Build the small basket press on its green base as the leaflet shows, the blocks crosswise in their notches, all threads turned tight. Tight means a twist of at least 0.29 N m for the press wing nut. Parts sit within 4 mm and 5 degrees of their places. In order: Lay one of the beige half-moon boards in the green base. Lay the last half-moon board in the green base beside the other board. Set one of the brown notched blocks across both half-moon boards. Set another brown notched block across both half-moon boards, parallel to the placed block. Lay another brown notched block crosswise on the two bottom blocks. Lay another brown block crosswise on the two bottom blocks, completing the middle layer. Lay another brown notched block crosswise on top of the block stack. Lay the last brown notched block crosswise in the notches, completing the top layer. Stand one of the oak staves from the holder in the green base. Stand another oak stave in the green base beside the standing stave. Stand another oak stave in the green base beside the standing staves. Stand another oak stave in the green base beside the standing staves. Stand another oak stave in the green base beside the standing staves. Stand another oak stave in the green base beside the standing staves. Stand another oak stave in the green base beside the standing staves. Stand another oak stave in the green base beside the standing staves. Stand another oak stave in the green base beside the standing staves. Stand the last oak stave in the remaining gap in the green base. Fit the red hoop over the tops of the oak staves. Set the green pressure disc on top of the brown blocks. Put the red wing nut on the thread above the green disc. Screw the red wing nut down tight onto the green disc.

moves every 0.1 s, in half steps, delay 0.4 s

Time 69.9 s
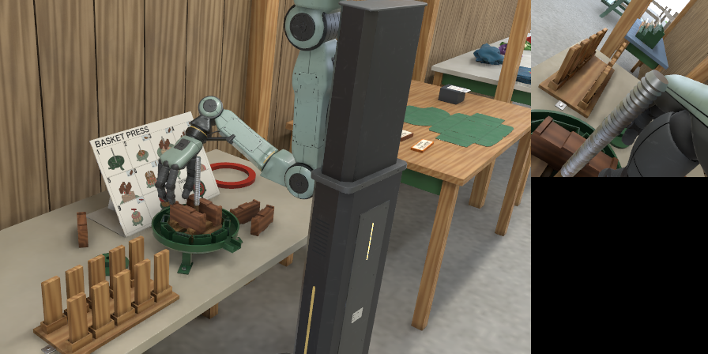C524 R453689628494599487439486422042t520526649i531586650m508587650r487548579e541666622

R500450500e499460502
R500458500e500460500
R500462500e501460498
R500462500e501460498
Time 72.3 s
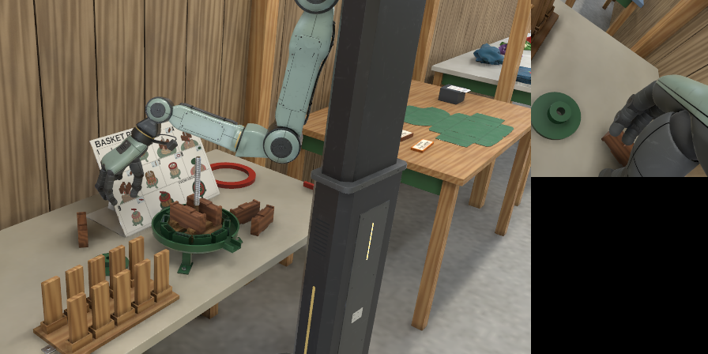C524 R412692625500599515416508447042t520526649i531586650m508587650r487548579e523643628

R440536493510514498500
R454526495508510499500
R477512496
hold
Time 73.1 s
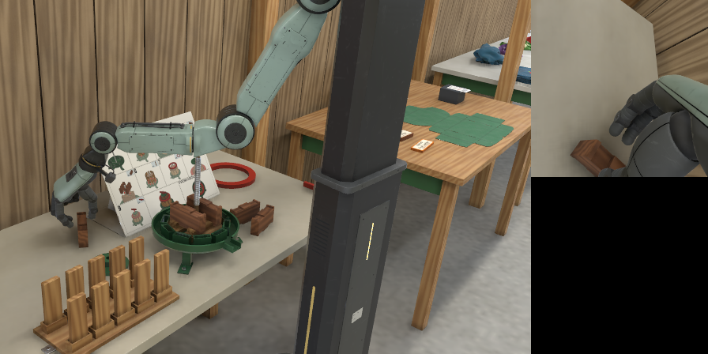C524 R386708622512595530407521470042t520526649i531586650m508587650r487548579e491634624

R500534503498502499500t500504500i500496500m500496500
R500538503t500505500i500495500m500495500
R500536500i500495500m500495500
R500534500t500504500i500495500m500495500
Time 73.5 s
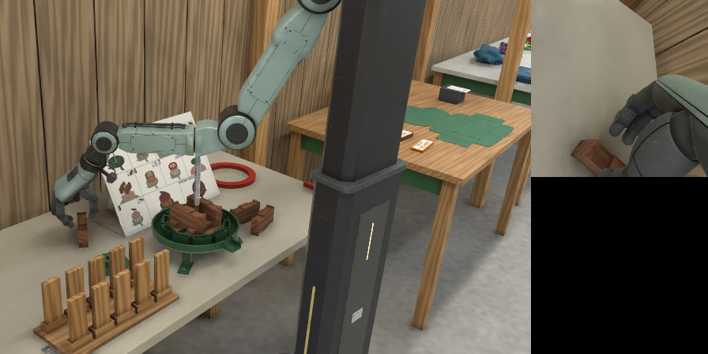C524 R386708622511595529407520470042t520526649i531586650m508587650r487548579e491634624

R500532500t500504500i500495500m500495500
R500520500t500504500i500495500m500495500
Rt500504500i500495500m500495500
Rt500499500i499500500m500495500
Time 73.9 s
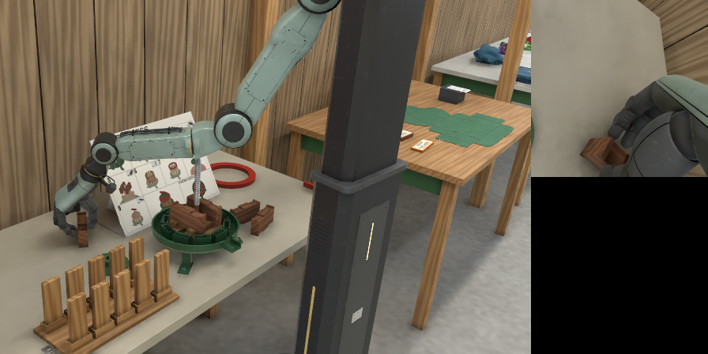C524 R386717622512595529407521470032t520530649i531581650m508581650r487548579e489633624

Rm500498500
Rt501512497i499494498m500496498r500500499
Rt502524494i499488497m500492496r500500497
Rt503530490i498485495m499488494r500500496
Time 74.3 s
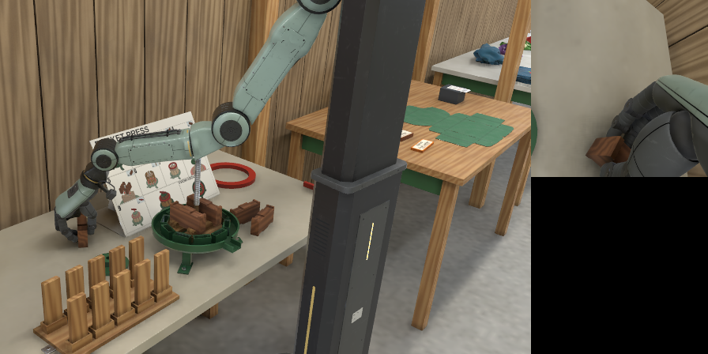C524 R386720622512595529407521470024t520532649i531576650m508576650r487548579e487632624

hold
R503498500i498485495m499487494r500500497
R503486500t503527491r500500497
R500468500r500500497
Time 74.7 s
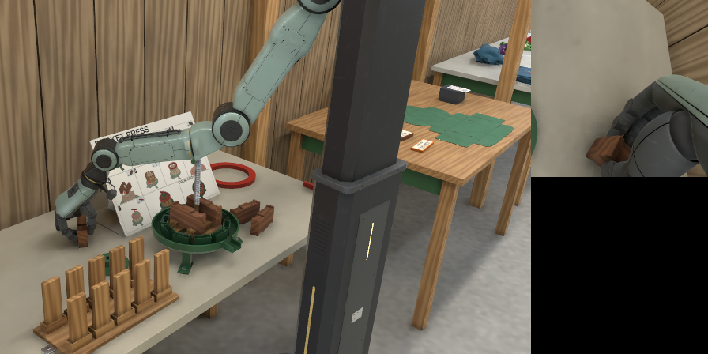C524 R386720622512595529407521470021t520535649i531575650m509575650r487548577e487632624

R503450497r500501497
R509440489502506501500r500501497
R526436470502520501500
R546436453502534501500r500501497
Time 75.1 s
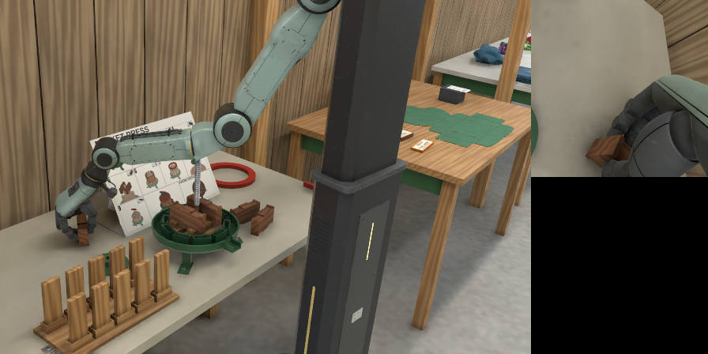C524 R386718622512595529407521470021t520535648i531575650m508575650r487548573e488633624

R565434456502542501500
R581434470503544503500
R591436489504542501500r500502499
R595440503503540500500
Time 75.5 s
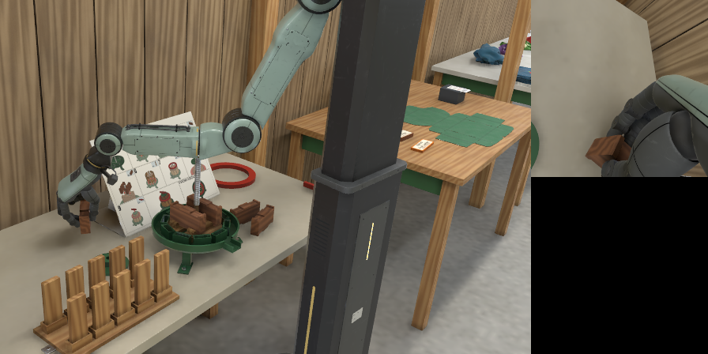C524 R392703616514595527403519484021t520535648i531575650m508575650r487549569e497637621

R597446513501536498500
R601452521501534498500
R603462528503532500500
R603472536504532498500
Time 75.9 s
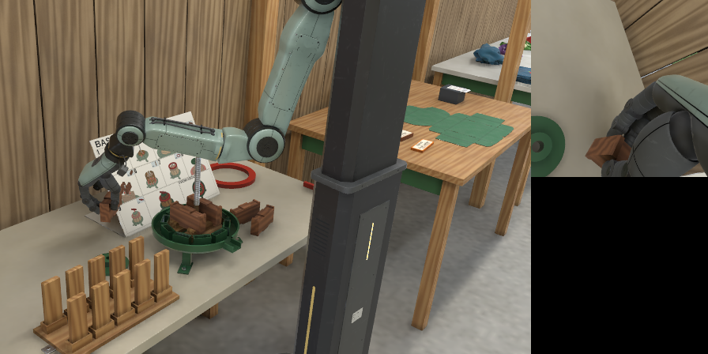C524 R409690612519595523402516512021t520535648i531575650m508575650r487551568e509640620

R604488542504534498500
R600502547504534498500
R577510540503528497500
R552512529503518497500
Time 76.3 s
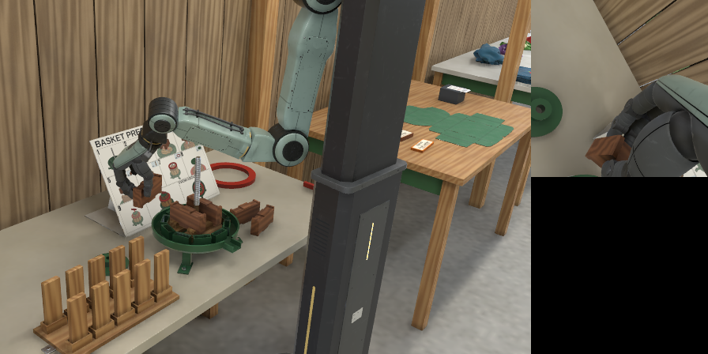C524 R431681617522596518408514536021t520535648i531575650m508575650r487552567e525643624

R527508515503510497500
hold
hold
hold
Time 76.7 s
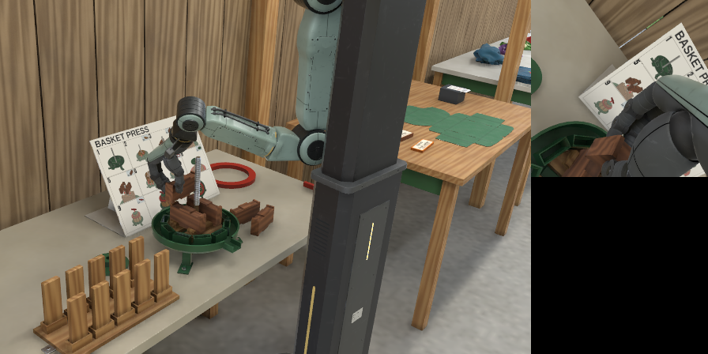C524 R451681625526596514418514556021t520535648i531575650m508575650r487552567e541643629

R500504500
R499508502500502500500
R499510502501506498500
R499512502501506498500
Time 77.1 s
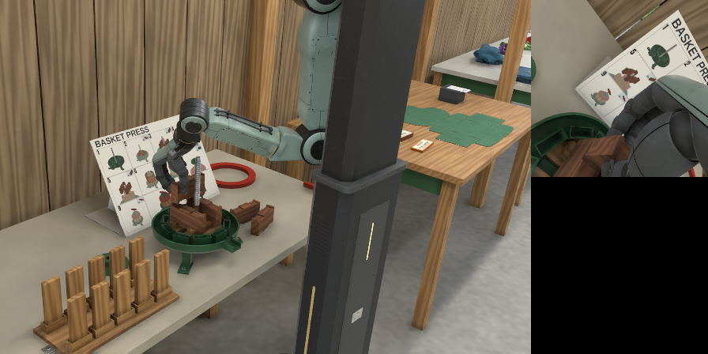C524 R453682626527595514420514558021t520535648i531575650m508575650r487552567e544643629

R499514502500504500500
R499516502t504527491i497484495m499486494
R499516502
R502514501
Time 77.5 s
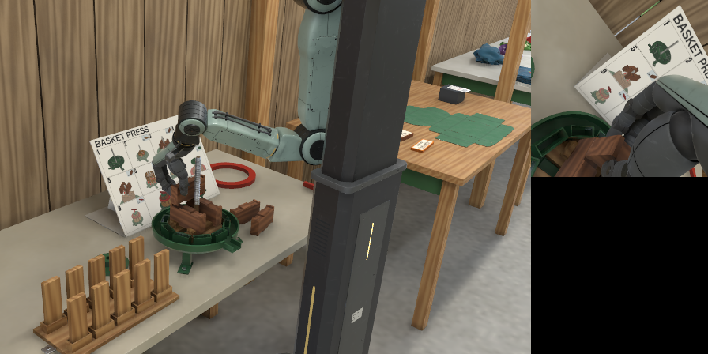C524 R453684627528595514422514560021t520535648i531575650m508575650r487552567e543643629

R502510501
R500508500
hold
hold
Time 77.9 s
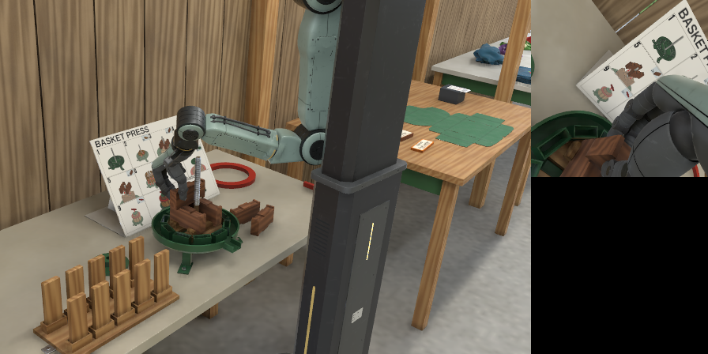C524 R452687627528595513422514561021t520535648i530575650m508575650r487552567e543643629

R503494503496500502500
R503482503495500503500
R502472501495500506500
R500472500495500506500
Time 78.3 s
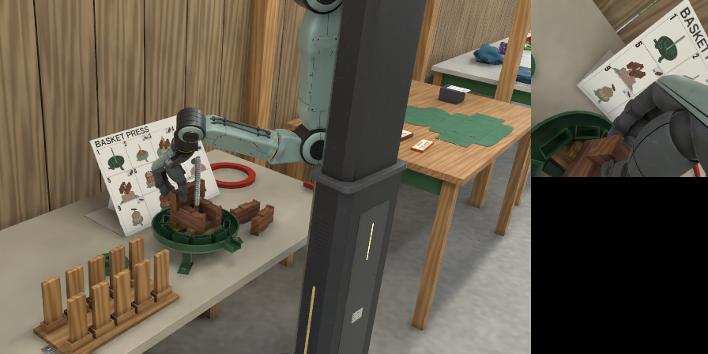C524 R452688627528595513422514561020t520535648i530575650m508574650r487552567e543643629

R500482500
R500494500
hold
hold
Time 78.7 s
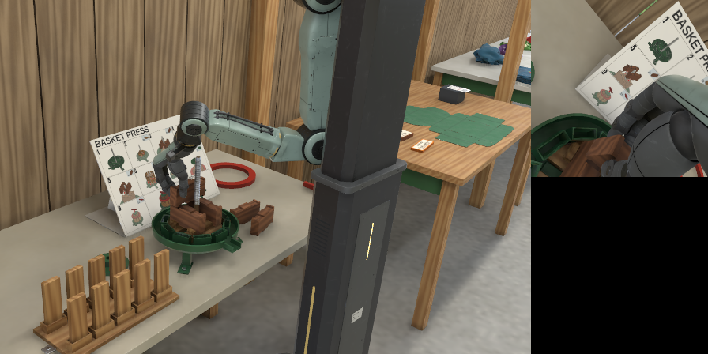C524 R452684627525596510422514561021t520535648i530575650m508574650r487552567e545643630

R500502500501500498500
R500506500504498498500
R498510499505498497500
R500512497505500497500
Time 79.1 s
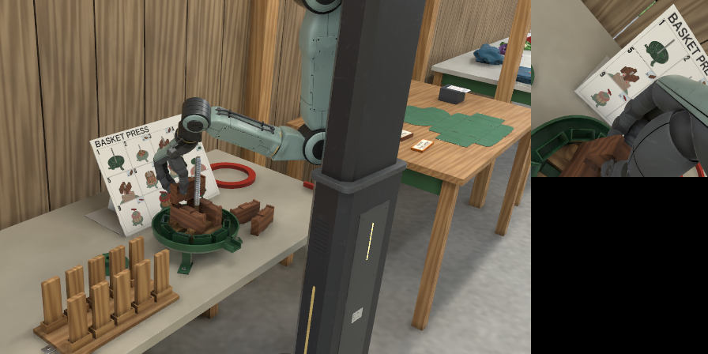C524 R452683627524597509422514561021t520535648i530575650m508574650r487552567e545643630

R500512500
R500512500
R500514500
R500514500
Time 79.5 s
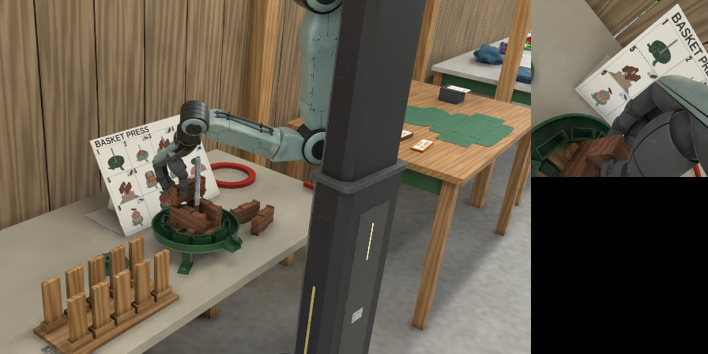C524 R452684627526596512421514560021t520535648i530575650m508574650r487552567e544643629

R500510500
R500506500
hold
hold
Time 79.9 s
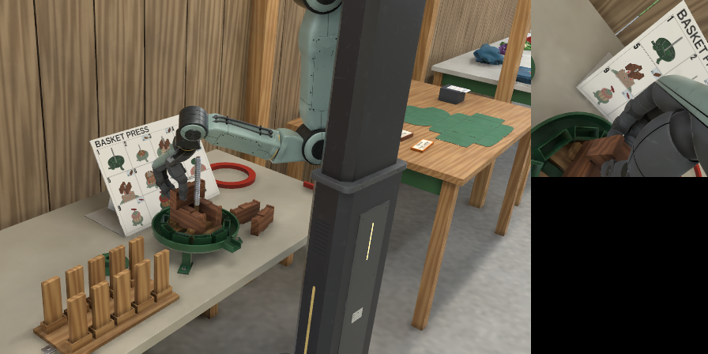C524 R452687627526596513422513561021t520535648i530575650m508574650r487552567e544643630

R500500500
hold
hold
R500500500
hold
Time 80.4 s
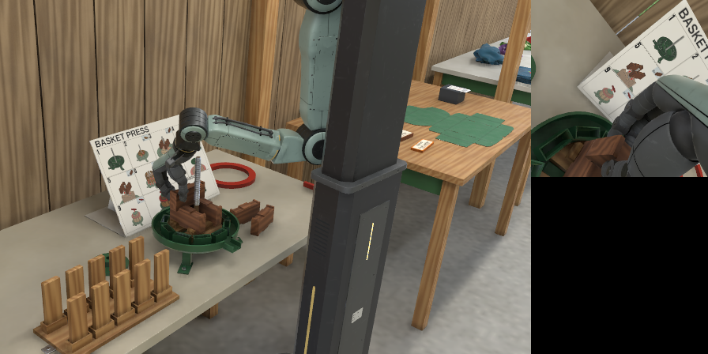C524 R452688627526596513422513561020t520535648i530575650m508575650r487552567e545643630

hold
hold
hold
hold
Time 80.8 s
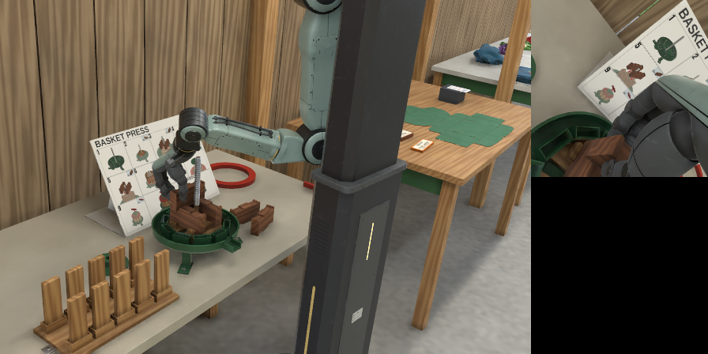C524 R452688627526596513422513561020t520535648i530575650m508575650r487552567e545643630

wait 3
Rt503521494i499487496m499489496
Rt501508498i500495498m500496498
Rt500499500i499500500m500500499
Ri499501500m500501500
hold
Rt501500500i500501500m500501500
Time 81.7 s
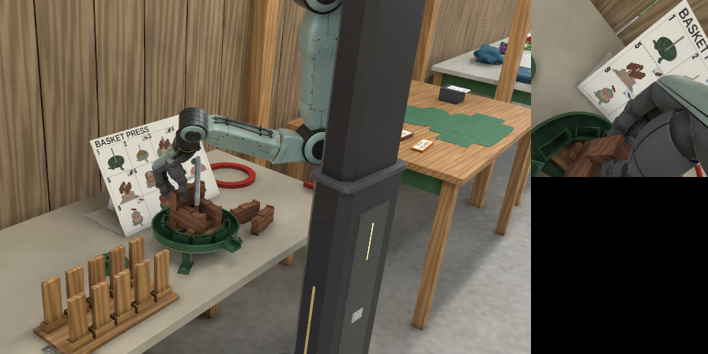C524 R452688627526596513422513561021t520535648i530575650m508575650r487552567e545643630

Rt500498500i500503500m500503500
Rt500494500i500508500m500508500r500499503
Rt500491500i501510500m500510500r500497507
Rt500494500i501507500r500497508
Rt500498500m500503500r500498508
hold
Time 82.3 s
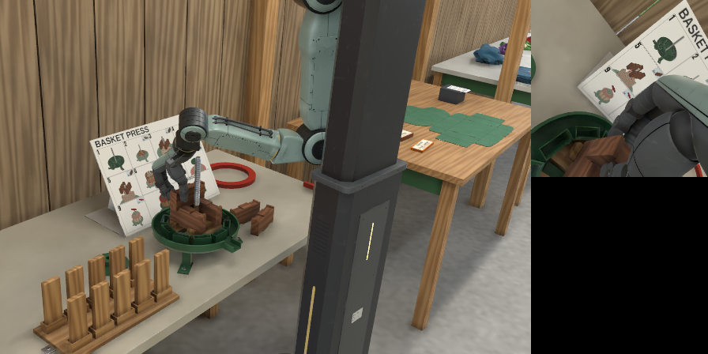C524 R452688627526596513422513561028t519532649i530579650m508578650r487552567e544643630

Rr500500503
Ri500499500r500500502
R500498500
R500492500
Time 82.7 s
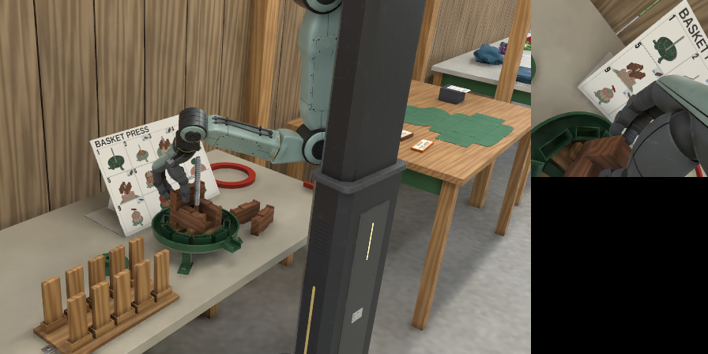C524 R452688627526596513422513561043t519525649i531587650m508587650r487548577e544643630

R502482501
R502466501
R499454502
R488448524497500503500
R477448549491502508500
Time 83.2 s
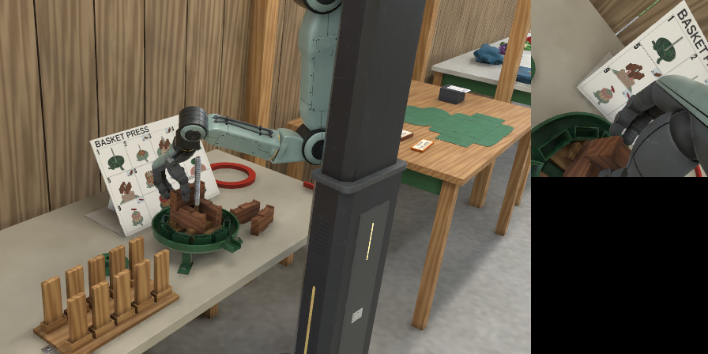C524 R452687627526596513422513561042t519525649i531586650m508587650r487548580e544643630

R472454569488504511500
R473458580490504512500
R478464584491504513500
R485468585492504512500
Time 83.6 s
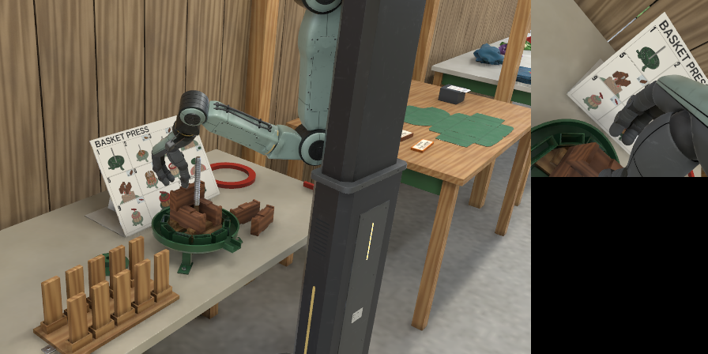C524 R450676630524597511421513560042t519525649i531586650m508587650r487548580e543643629

R489472586492504512500
R491476587492504512500
R494478590494504510500
R495478591494504510500
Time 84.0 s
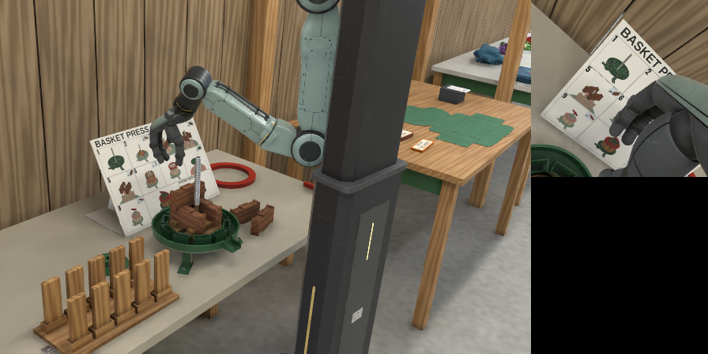C524 R445668648515599501422512562042t519525649i531586650m508587650r487548580e540643626

R496480594494504510500
R497480598494504510500
R496478605492504512500
R495478612492504512500
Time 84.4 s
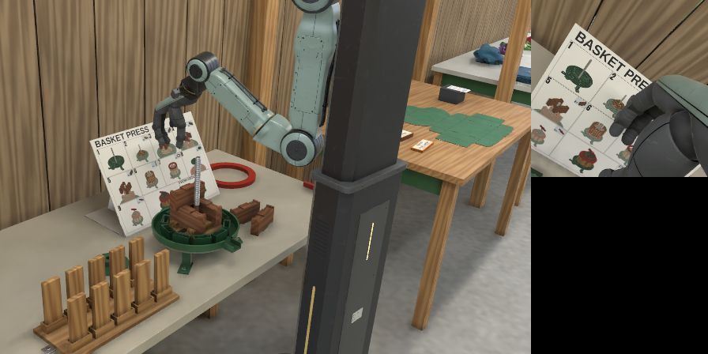C524 R443662667507600494423509563042t519525649i531586650m508587650r487548580e535643626

R494480614492504512500
R495480612491504511500
R495482612492504512500
R494484611492504512500
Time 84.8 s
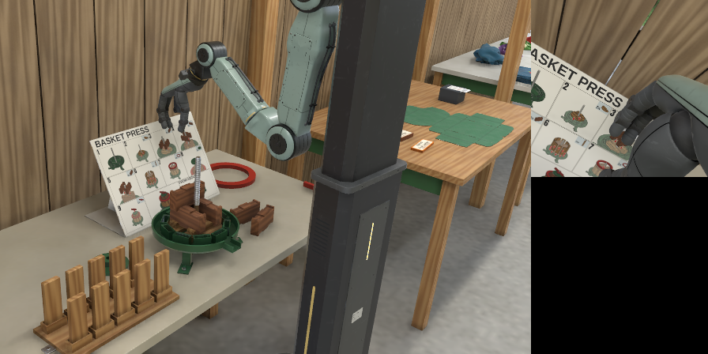C524 R441657689498599487424507564042t519525649i531586650m508587650r487548580e527643632

R494490614491504513500
R494498614491506513500
R495508612491506513500
R498518609494504513500
